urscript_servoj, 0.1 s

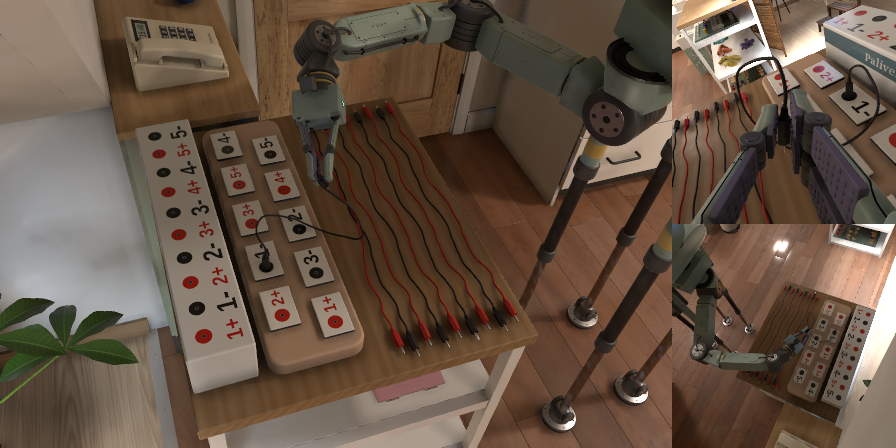R joints 68 90 -81 88 -30 63 -50, 797 -12 149, 23 90 -36, 90 -34 -27, 10. Torso joints 617. Base. Camera 1041 749 920, -23 -62 -75, -95 30 4
servoj([1.1860, 1.5787, -1.4169, 1.5289, -0.5158, 1.0940, -0.8769])
rq_move(234)
set_torso([0.617])
set_base([0.000, 0.000, 0.0000])

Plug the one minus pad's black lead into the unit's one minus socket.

servoj([1.2460, 1.5607, -1.4432, 1.7563, -0.5701, 0.6861, -0.7871])
rq_move(254)
set_torso([0.616])
